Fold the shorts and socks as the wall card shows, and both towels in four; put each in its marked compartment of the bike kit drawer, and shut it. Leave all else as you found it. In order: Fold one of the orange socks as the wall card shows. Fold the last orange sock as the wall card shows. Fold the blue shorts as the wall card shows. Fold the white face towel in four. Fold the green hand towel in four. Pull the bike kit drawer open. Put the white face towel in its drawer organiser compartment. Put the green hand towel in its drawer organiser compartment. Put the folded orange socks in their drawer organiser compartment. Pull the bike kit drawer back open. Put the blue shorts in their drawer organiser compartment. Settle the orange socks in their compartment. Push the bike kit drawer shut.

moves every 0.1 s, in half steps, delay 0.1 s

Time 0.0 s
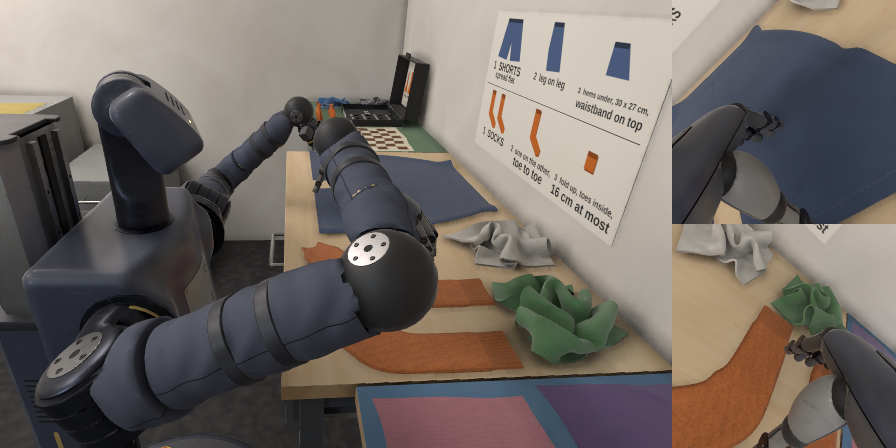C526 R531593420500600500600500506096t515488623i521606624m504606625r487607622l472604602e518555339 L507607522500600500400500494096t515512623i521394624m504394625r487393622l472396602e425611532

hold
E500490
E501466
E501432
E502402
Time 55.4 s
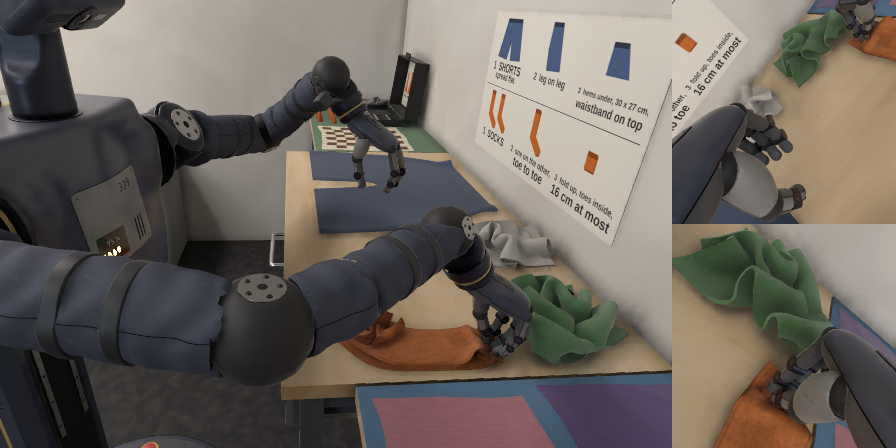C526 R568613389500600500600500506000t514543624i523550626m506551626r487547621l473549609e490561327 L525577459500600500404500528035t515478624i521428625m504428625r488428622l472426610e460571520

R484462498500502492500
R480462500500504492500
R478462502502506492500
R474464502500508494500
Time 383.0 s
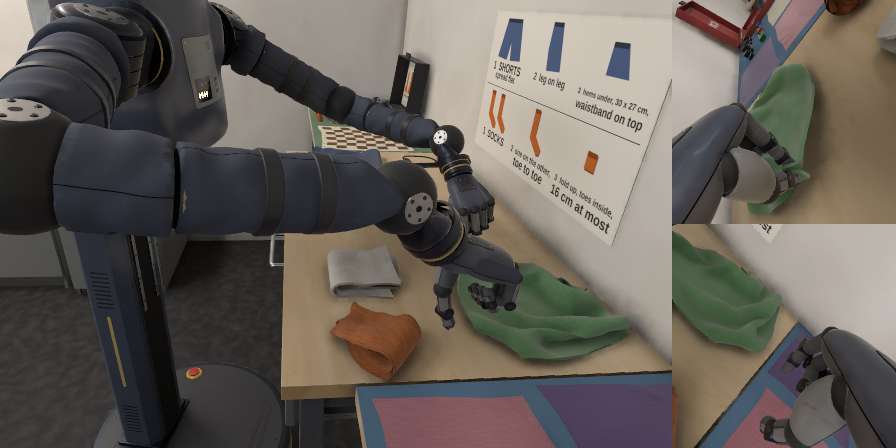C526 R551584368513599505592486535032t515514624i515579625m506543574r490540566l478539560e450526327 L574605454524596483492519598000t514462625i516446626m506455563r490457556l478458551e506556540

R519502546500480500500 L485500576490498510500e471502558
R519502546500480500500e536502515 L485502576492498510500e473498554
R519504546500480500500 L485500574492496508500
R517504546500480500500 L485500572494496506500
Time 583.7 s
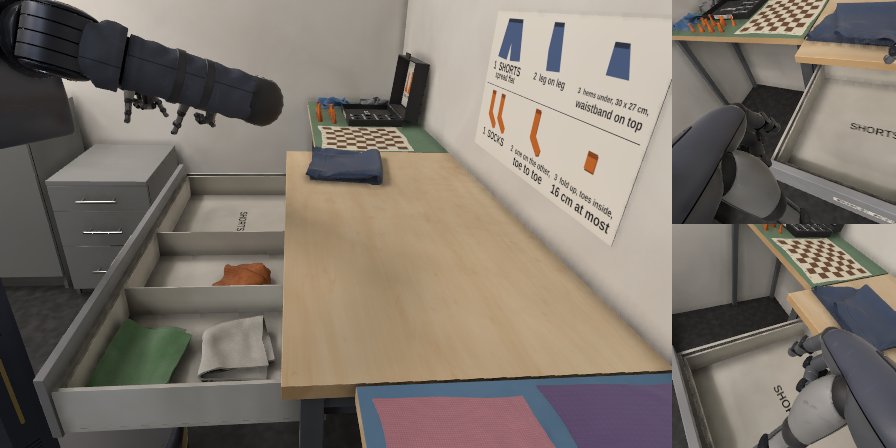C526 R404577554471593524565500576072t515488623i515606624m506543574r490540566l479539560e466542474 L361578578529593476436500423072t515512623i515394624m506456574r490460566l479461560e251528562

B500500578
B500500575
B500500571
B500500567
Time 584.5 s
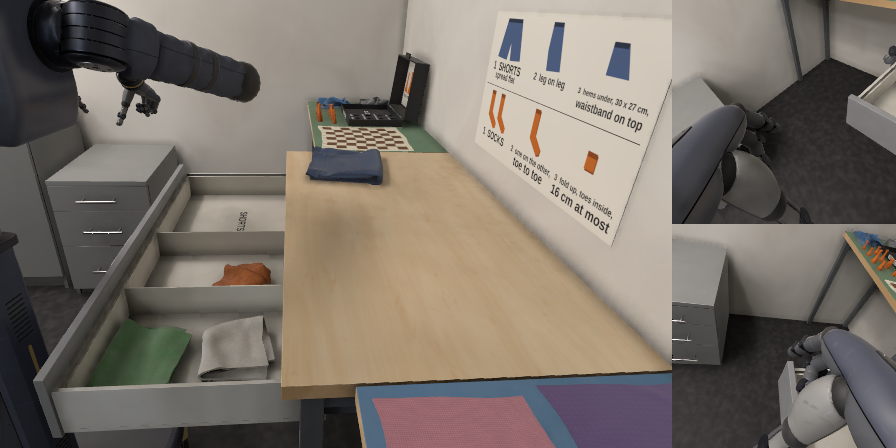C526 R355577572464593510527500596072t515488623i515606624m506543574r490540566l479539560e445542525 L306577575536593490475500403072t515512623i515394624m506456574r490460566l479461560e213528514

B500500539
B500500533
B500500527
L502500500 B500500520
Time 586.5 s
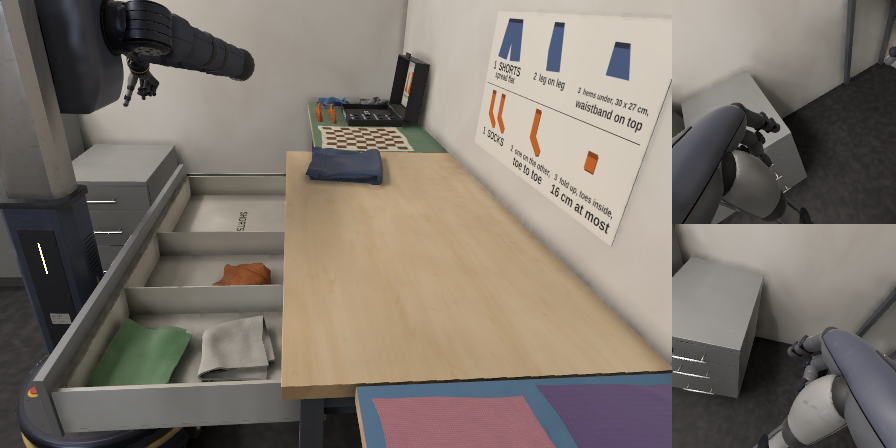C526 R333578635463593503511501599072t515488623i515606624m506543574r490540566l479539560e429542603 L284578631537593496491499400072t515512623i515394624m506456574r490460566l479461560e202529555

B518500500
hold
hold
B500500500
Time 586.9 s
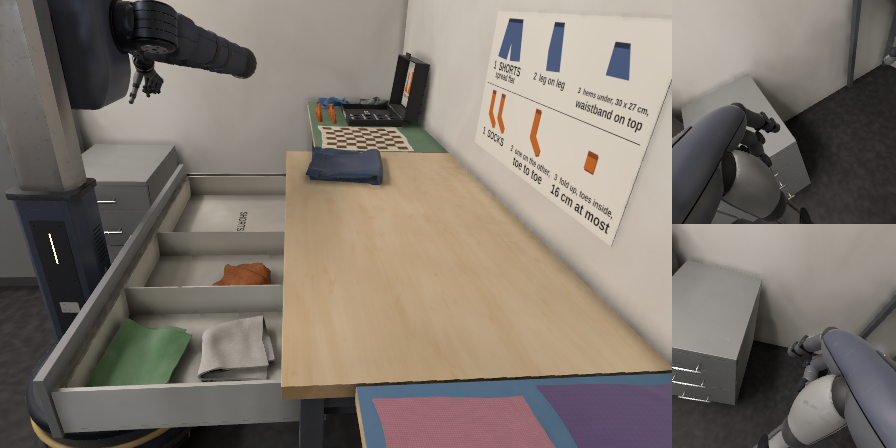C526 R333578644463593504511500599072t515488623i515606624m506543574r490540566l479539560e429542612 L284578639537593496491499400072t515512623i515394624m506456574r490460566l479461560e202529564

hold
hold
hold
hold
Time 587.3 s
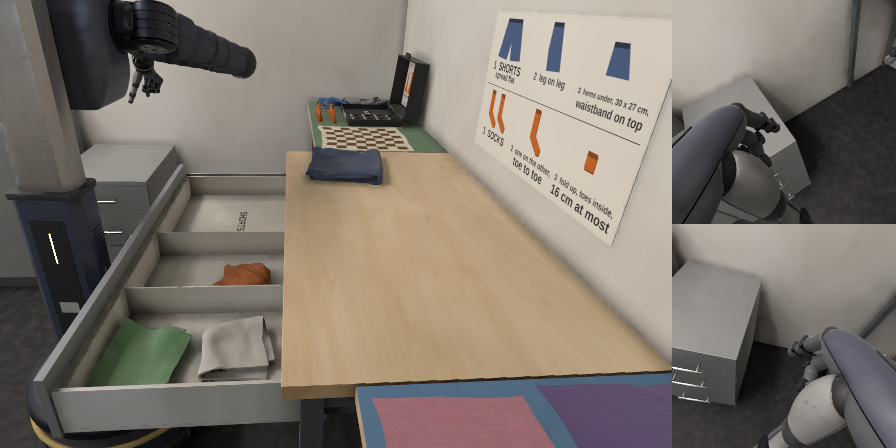C526 R333577644463593504511500599072t515488623i515606624m506543574r490540566l479539560e429542612 L284577639537593496491500400072t515512623i515394624m506456574r490460566l479461560e202529564

hold
hold
hold
hold
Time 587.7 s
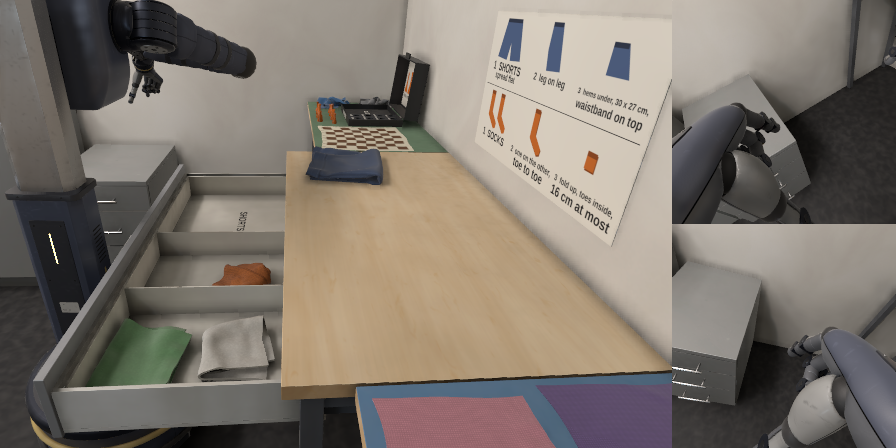C526 R333577643463593504511500599072t515488623i515606624m506543574r490540566l479539560e429542612 L284577639537593497491500400072t515512623i515394624m506456574r490460566l479461560e202529564

hold
hold
hold
hold
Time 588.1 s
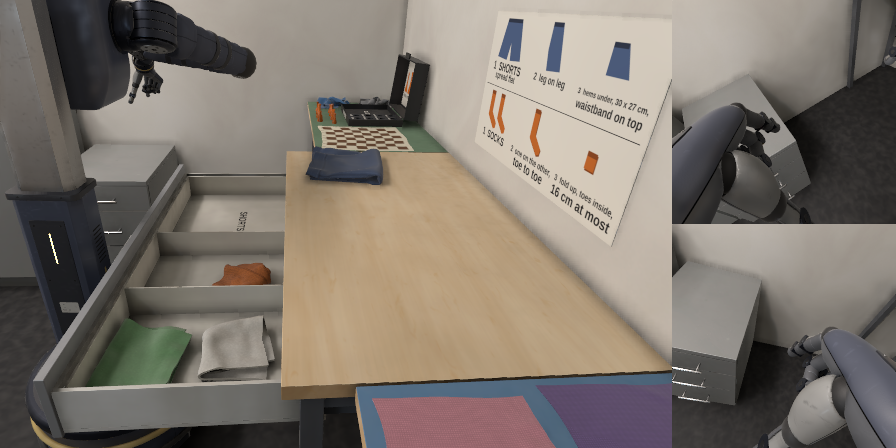C526 R333577644463593504511500599072t515488623i515606624m506543574r490540566l479539560e429542612 L284577639537593496491500400072t515512623i515394624m506456574r490460566l479461560e202529564

hold
hold
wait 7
B501500498
B502500493
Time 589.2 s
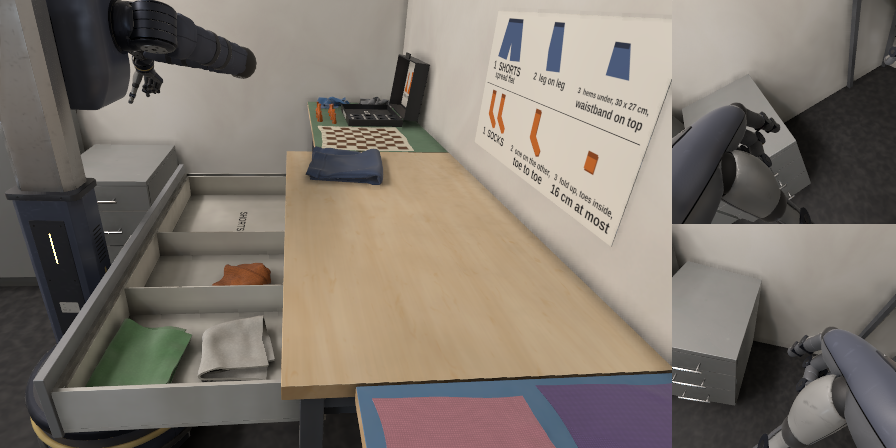C526 R333577644463593504511500599072t515488623i515606624m506543574r490540566l479539560e429542612 L284577639537593496491500400072t515512623i515394624m506456574r490460566l479461560e202529564

B504500485
B506500477
B507500471
L504500502 B509500465
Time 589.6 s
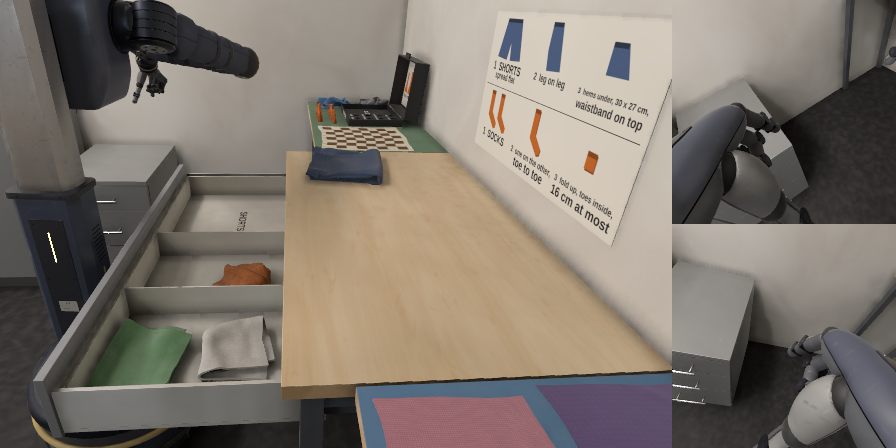C526 R337577645463593505515500599072t515488623i515606624m506543574r490540566l479539560e432542610 L288577642537593495487500401072t515512623i515394624m506456574r490460566l479461560e203529571

R502500500 B511500459
B512499452
B514499446
R504500500 B515499442
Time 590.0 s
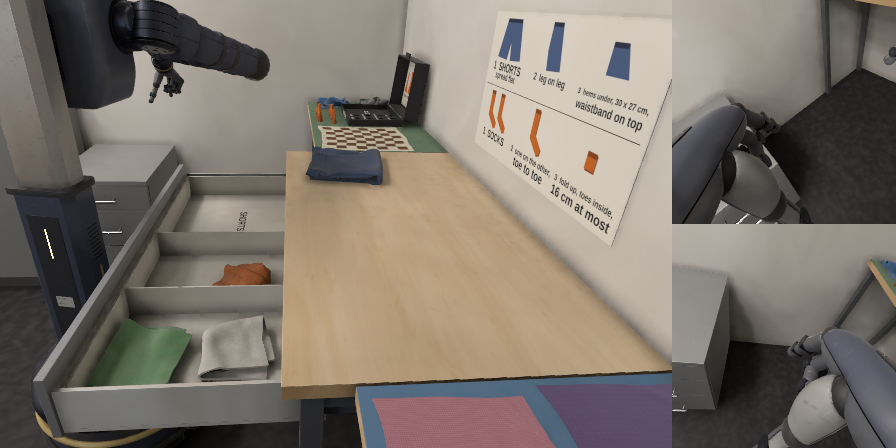C526 R352577649464593510527500596072t515488623i515606624m506543574r490540566l479539560e442542602 L304577652536593491475500403072t515512623i515394624m506456574r490460566l479461560e210529591

B516499438
L502500500 B518499433
B519499429
B520499425
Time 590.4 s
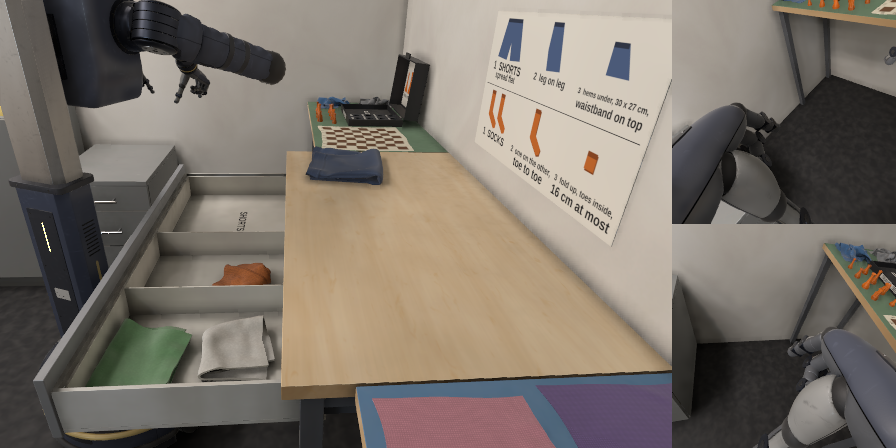C526 R376577650466593517544500590072t515488623i515606624m506543574r490540566l479539560e456542588 L329577663534593484457500410072t515512623i515394624m506456574r490460566l479461560e226529621

B520498422
B521498420
B521498419
B522498418
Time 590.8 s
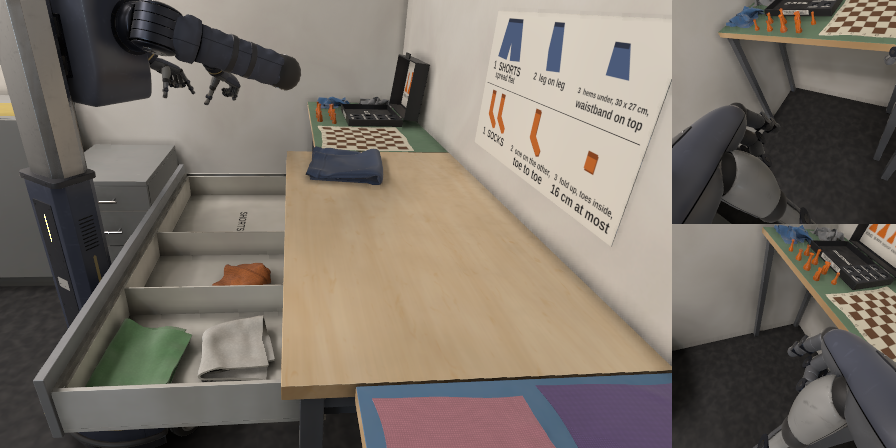C526 R406577646471593524564500577072t515488623i515606624m506543574r490540566l479539560e468542567 L363577670529593476437500422072t515512623i515394624m506456574r490460566l479461560e253529653

B522498417
B522498417
B522498417
B522498418
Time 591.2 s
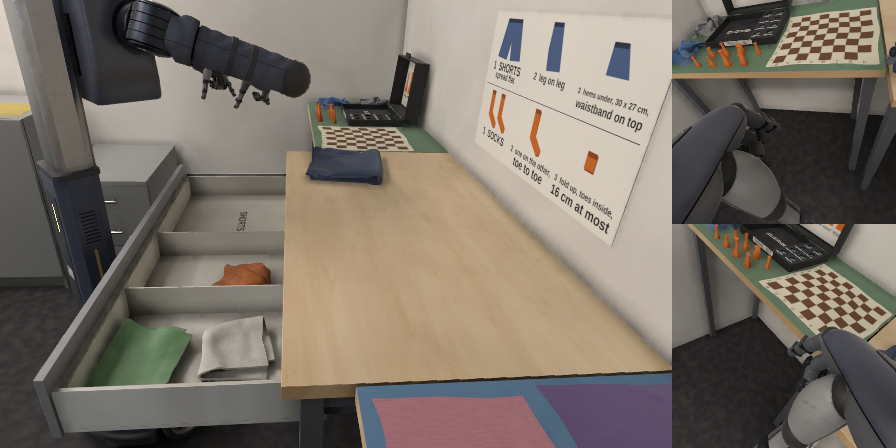C526 R435577635478593531581500558072t515488623i515606624m506543574r490540566l479539560e476542541 L400578668522593470419500441072t515512623i515394624m506456574r490460566l479461560e289529680

B521498421
B520498423
B519498425
B519498429
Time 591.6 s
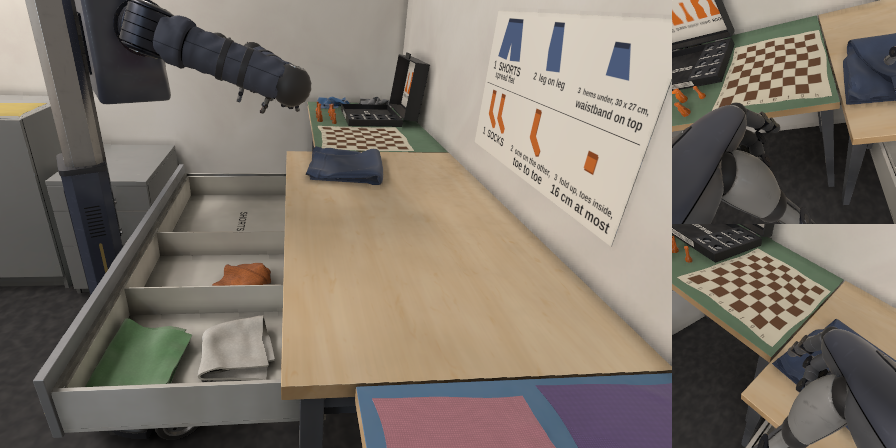C526 R460577616486593535593500536072t515488623i515606624m506543574r490540566l479539560e477542516 L434578658514593465407500462072t515512623i515394624m506456574r490460566l479461560e330529696

B518498433
B516498437
B515498442
B514499447
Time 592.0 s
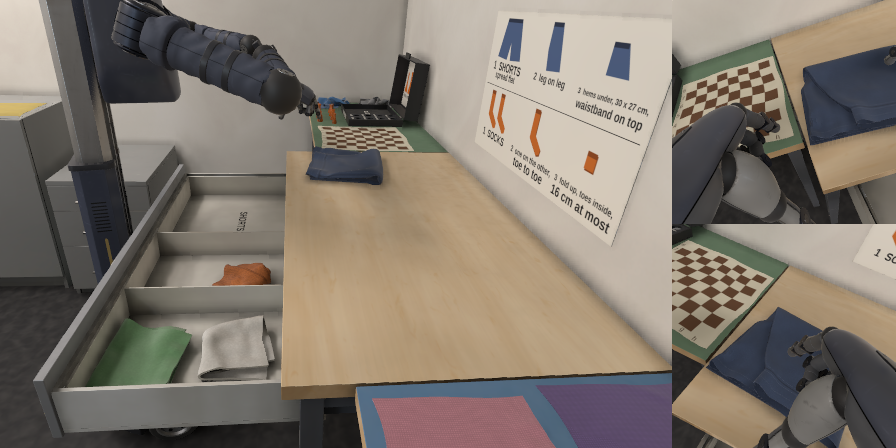C526 R478578596494593537599500516072t515488623i515606624m506543574r490540566l479539560e472542495 L461578642506593463402500483072t515512623i515394624m506456574r490460566l479461560e366529702

B513499453
B511499458
B509499464
R498500501 L498500501 B507499470
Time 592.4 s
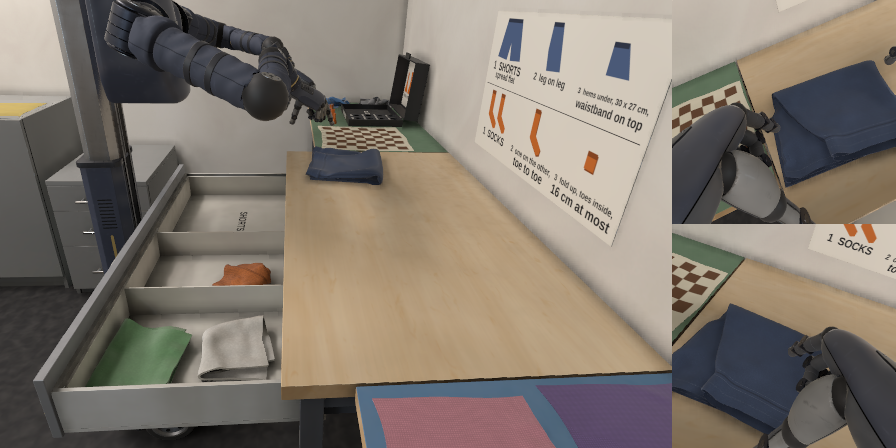C526 R487577580499593538600500501072t515488623i515606624m506543574r490540566l479539560e467542481 L477577628501593463400500497072t515512623i515394624m506456574r490460566l479461560e393529701

B506499476
B504499483
R500498502 L498498502 B502499490
hold
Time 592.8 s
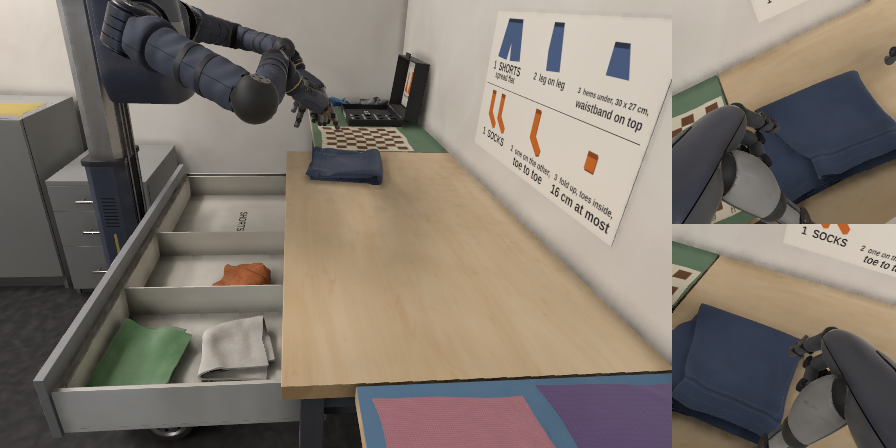C526 R490578572502593538600500494072t515488623i515606624m506543574r490540566l479539560e463542474 L484578620498593463400500505072t515512623i515394624m506456574r490460566l479461560e405529699

hold
hold
R500500500 L500500500
hold
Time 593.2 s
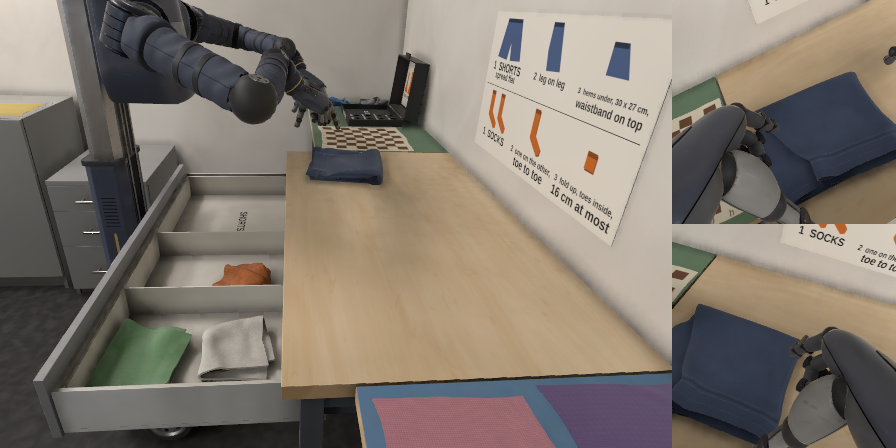C526 R491577571502593538600500493072t515488623i515606624m506543574r490540566l479539560e463542474 L484577620498593463400500505072t515512623i515394624m506456574r490460566l479461560e406529699

hold
hold
B500500500
hold
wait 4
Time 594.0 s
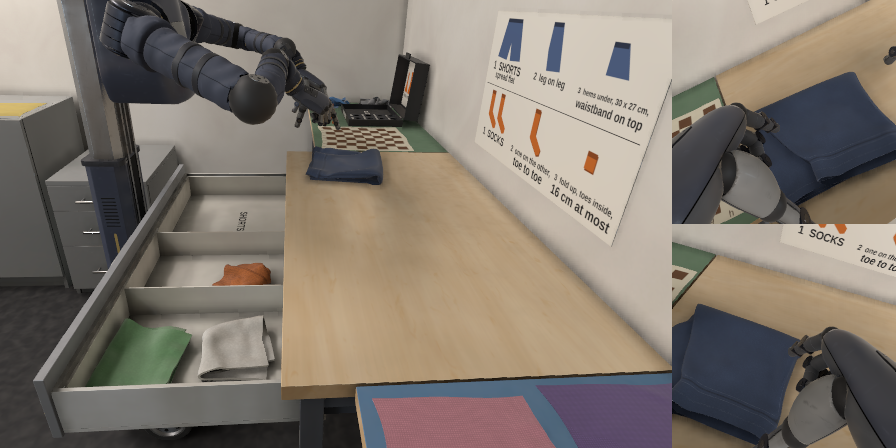C526 R491577571502593538600500493072t515488623i515606624m506543574r490540566l479539560e463542474 L484577620498593463400500505072t515512623i515394624m506456574r490460566l479461560e406529699

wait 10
R512500502t500504501i499490502 L513500498t500494502i500509502
R524500502500500502500t500512502i499482502 L529500497500500502500t500486502i500517502
R538502505499500504500t500515501i500484501 L545502496499500504500i500516501
R548506506501500504500t500513500i500489500 L556506494501498504500t500490500i500511500
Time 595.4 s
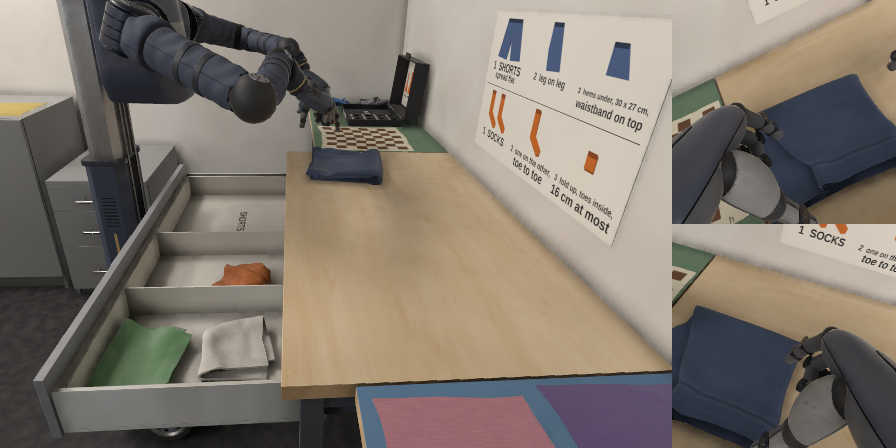C526 R495578572501593537600502493053t515498625i515589626m506543574r490540566l479539560e464541475 L490577619497593462400498505053t516500625i515410626m506456574r490460566l479461560e411530697

R552508507501500504500t500510500i500491500 L558510494501498504500t500493499i500510500
R550510507501500504500t500511500i500495500 L558510494499498504500t500491499i500505500
R548512506499498504500t500506500i500496500e508492512 L556512496499498504500t500490500i500504500
R546514506499498504500 L554514495501498504500t500497500i500504500
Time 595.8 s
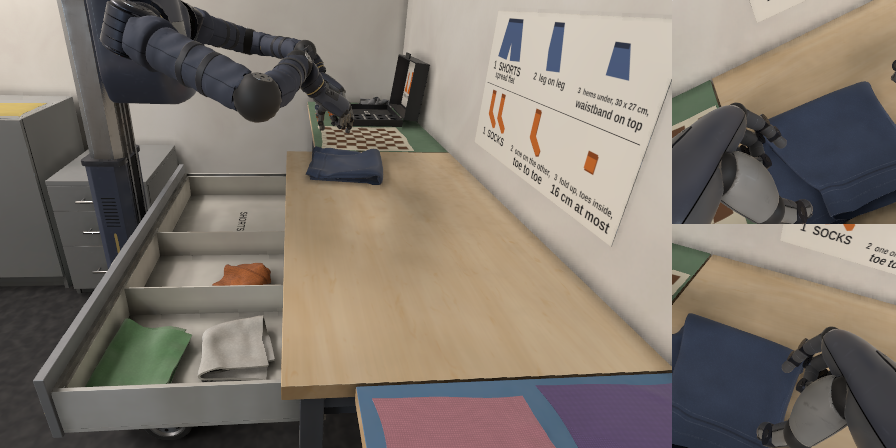C526 R505579573498593538600505493038t515510625i515582626m506543574r490540566l479539560e465541476 L501579618494592462400495504040t516492624i515418626m506456574r490460566l479461560e419533693

R546516506501500504500i500498500 L554516495501498504500t500490500i501514499m500500498r500499498l500499498
R546518506t501506500i501492500m500500498r500500499l500500499 L554518495499498504500t500499500i500502500m500501500r499500500l500499500
R544518506499500504500t501500500i500498500m500501500r499500500l500499500 L552518495499498504500t500489499i500507499m500500499r500500498l500500499
R542518505499500504500t500507499i500494499m500500499r500500499l500500499 L550518495t499502500i499493500m500500501r500500501l500501501e537504472
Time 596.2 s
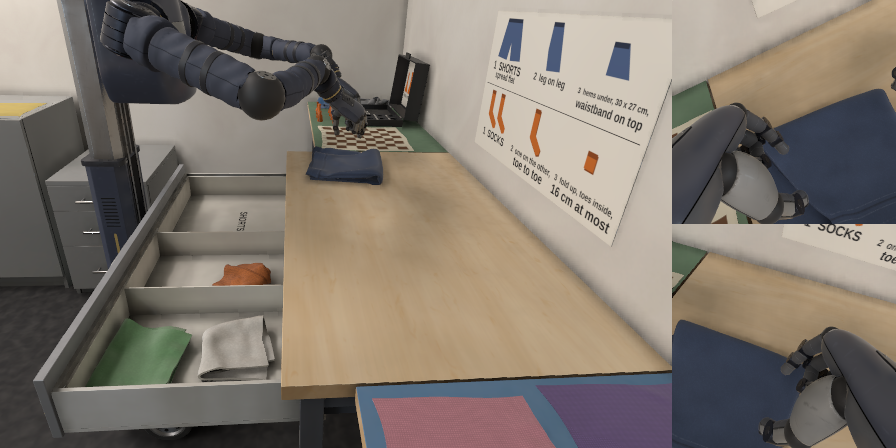C526 R515583574495592538600508494031t515514624i515577626m506543573r490540566l479539559e466541480 L513583617491592462400491503029t516485625i516425625m506457573r490460565l479460559e428536687

R541520507501500504500t500499500i500504500m500500501r500500501l500500501 L549520496501498504500
R542522505501500504500t499499500 L547522498501498504500m500500501l500500501
R542526505501500504500 L547526496501498504500
R540530505501500506500 L547530496501498504500t500501500
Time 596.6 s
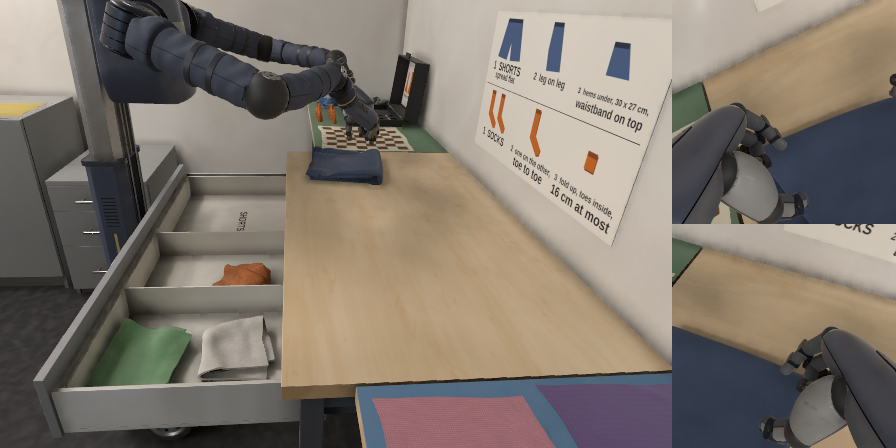C526 R525589576490592538599513495033t515514624i515580626m506543574r490540567l479539560e468542486 L525589616487592463401487502033t515486625i515420625m506456574r490460566l479461560e438538678

R538534505 L545534498501500506500
R536536504499502504500e505504529 L543536497499500506500
R532536506499500506500e505502529 L537536496499498504500
R528532503501500504500 L533534498501498504500
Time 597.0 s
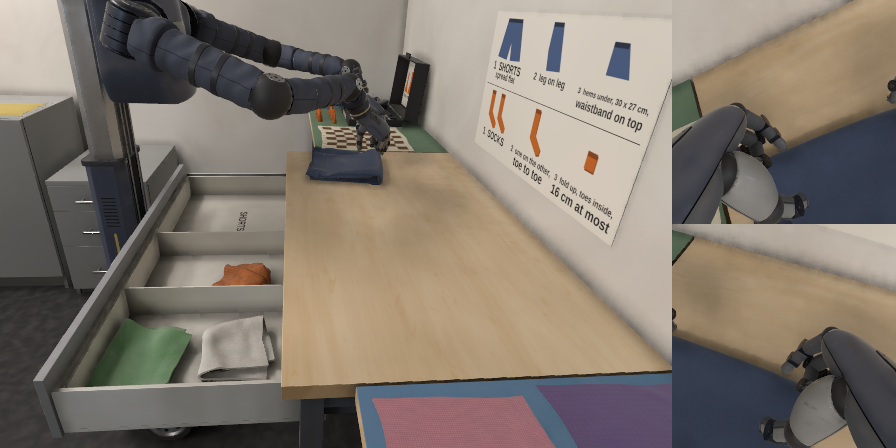C526 R533596577486591538598517495033t515513624i515580626m506543574r490540567l479539560e469543493 L534597615483591462402483502033t515487625i515420625m506456574r490460566l479461560e446541669

R520528501 L524528500
R514520502500500502500 L516518499
R508510501 L508510499500498500500
hold
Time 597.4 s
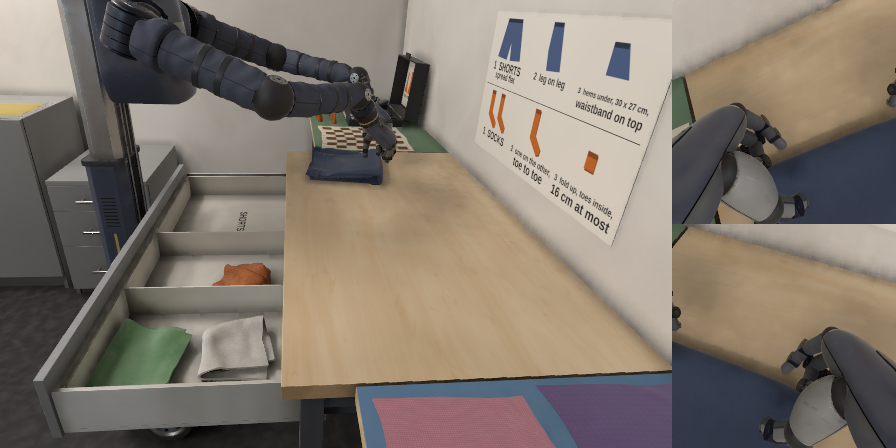C526 R536601577484591538598519495033t515513624i515580626m506543574r490540567l479539560e469545497 L538601615482591462402481501033t515487625i515420625m506456574r490460566l479461560e449543664

R500498500
hold
hold
hold
R500506500 L500506500
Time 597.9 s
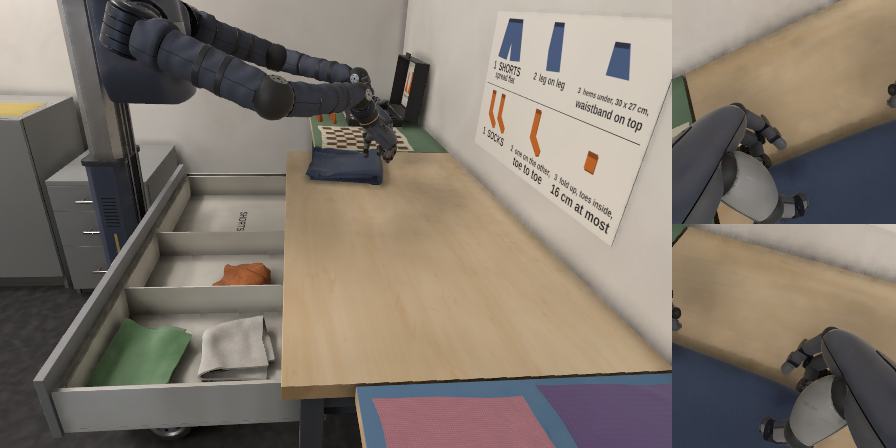C526 R536601577484591538598519495033t515513624i515580626m506543574r490540567l479539560e469545497 L538601615482591462402481500033t515487625i515420625m506456574r490460566l479461560e449543664

R500514500 L500512500
R498522500 L498520500
R498528500500502498500 L498526500500500498500
R498530500 L500530500
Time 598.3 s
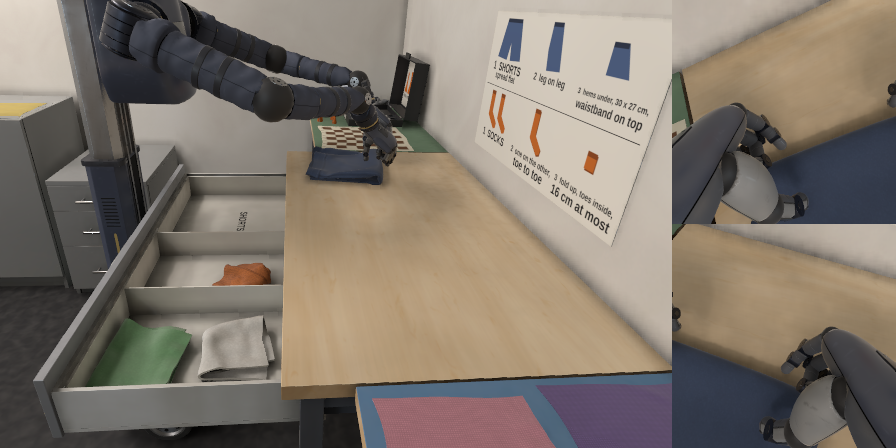C526 R536604577485591538598519495033t515513624i515580626m506543574r490540567l479539560e469546497 L538605615482591462402481500033t515487625i515420625m506456574r490460566l479461560e449544663

R498528500 L498530500
R500526500 L498526500
R500526500500500498500 L498522500500500498500
R498518500 L500518500
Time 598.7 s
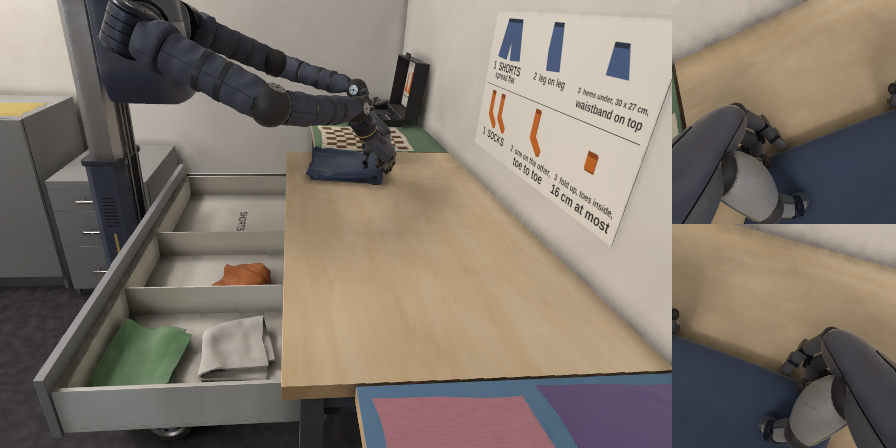C526 R536611577486591538598518494033t515513624i515580626m506543574r490540567l479539560e468549498 L538611615483591463402482500033t515487625i515420625m506456574r490460566l479461560e448547662

R498512500 L500514500
R500506500
L498502500
hold
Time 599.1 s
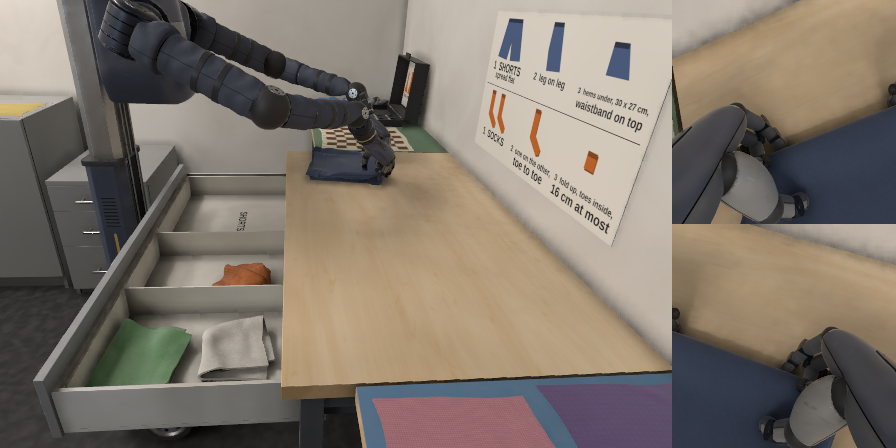C526 R536613577486591539598517494033t515513624i515580626m506543574r490540567l479539560e467551499 L538613615484591463402483500033t515487625i515420625m506456574r490460566l479461560e448548661

hold
R498502500t500505500i500496500 L498502500t500495500i500504500
R496502501t500506500i500495500 L496502499i500505500
R494502501 L494502501t500495500
R494502501t500504500i500495500 L494502501t500495500i500505500
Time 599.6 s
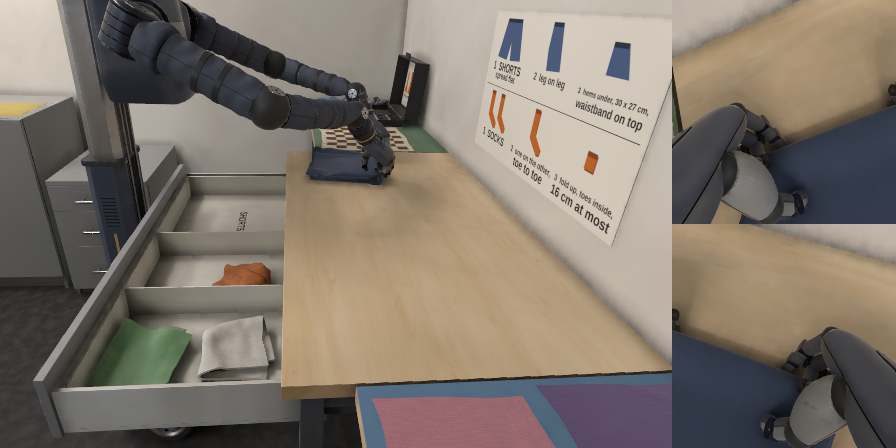C526 R536613577486591539598517494029t515516624i515577626m506543574r490540567l479539560e467551499 L537613615484591463402483500029t515484625i515422625m506456574r490460566l479461560e448548661

R496502501t500504500i500494500 L494502499i500505500e499494506
R496502501t500504500 L496502499t500496500
R494502501t500504500i500494500 L496502501t500495500i500505500
Rt500505500i500494500 L494502501t500495500i500505500
